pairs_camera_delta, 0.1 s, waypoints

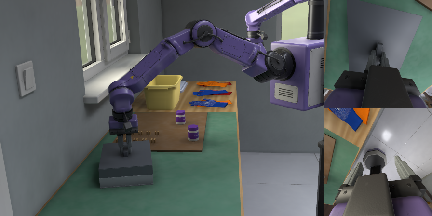R 465 -236 2046, 5 96 28, 83 -20 53, 94. L -126 143 1396, 3 90 42, 100 -6 6, 15. Base. Camera 604, -5 -96 -28

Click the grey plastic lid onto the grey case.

R: position x=+1 y=+0 z=+1 rotation rx=+0.0 ry=+0.0 rz=+0.1 | L: position x=+0 y=+0 z=+0 rotation rx=-0.1 ry=-0.2 rz=+0.4 grip=+15 | base forward=+0 left=+0 turn_left=+0.0
